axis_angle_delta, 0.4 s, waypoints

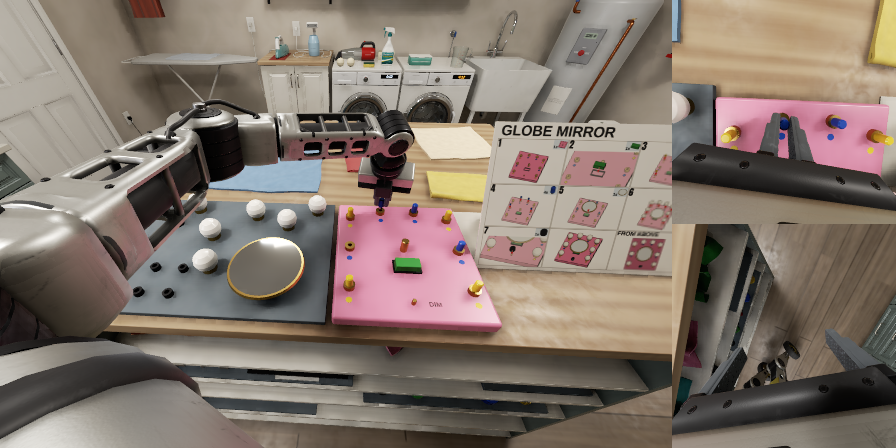R 273 -402 1016, 15 -8 -98, -50 -87 0, 110. L 601 171 972, 33 9 -94, 26 -97 0, 13. Base. Head 28 43. Camera 113 39 1351, 65 34 -68, 47 -88 0

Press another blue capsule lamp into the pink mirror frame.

left position: 0.0 0.0 -0.6; rotation: -0.25 -0.97 -0.02 0.1; gripper: 0.0
base: 0.0 0.0 0.0
